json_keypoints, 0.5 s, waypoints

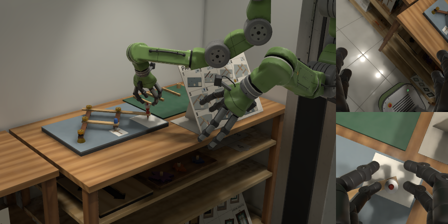R 356 -509 112, -33 -26 -91, -61 79 -1, 35, tips 18 -25 147, 18 25 147, -18 25 147, -18 -26 147. L 524 192 311, 41 -55 -73, -52 -80 31, 126, tips 18 74 147, 18 -74 147, -18 -74 147, -18 74 147. Base. Camera 1173 1157 809, -44 -81 -38, -88 47 2
{"right": {"points": [395.7, -477.6, 220.5, 372.3, -530.6, 112.0, 339.1, -487.1, 111.7], "thumb": [18.4, -25.4, 146.7], "index": [18.4, 25.3, 146.8], "middle": [-18.4, 25.4, 146.6], "ring": [-18.4, -25.5, 146.7]}, "left": {"points": [474.9, 258.3, 398.4, 486.1, 134.2, 333.5, 561.5, 250.7, 288.1], "thumb": [18.4, 74.0, 146.6], "index": [18.4, -74.1, 146.5], "middle": [-18.4, -74.1, 146.5], "ring": [-18.4, 74.1, 146.5]}, "base": [0.0, 0.0, 0.000]}

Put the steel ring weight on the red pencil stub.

{"right": {"points": [395.8, -477.5, 302.1, 376.7, -536.2, 193.5, 334.5, -481.0, 193.3], "thumb": [18.4, -32.9, 146.7], "index": [18.4, 32.9, 146.8], "middle": [-18.4, 33.1, 146.5], "ring": [-18.4, -33.2, 146.7]}, "left": {"points": [474.5, 258.5, 398.4, 485.8, 134.4, 333.5, 561.4, 251.0, 288.2]}}
